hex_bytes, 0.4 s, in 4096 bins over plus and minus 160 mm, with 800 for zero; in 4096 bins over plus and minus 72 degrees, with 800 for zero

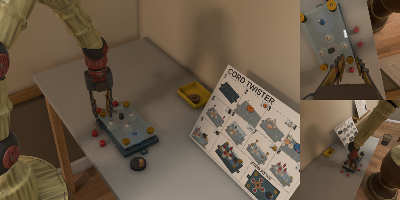R -185 968 1110, 1 100 1, -95 1 -31, 36. Base. Camera 1034, -1 64 77, 100 1 0

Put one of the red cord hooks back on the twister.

87482370D7FB801719C1A800800800
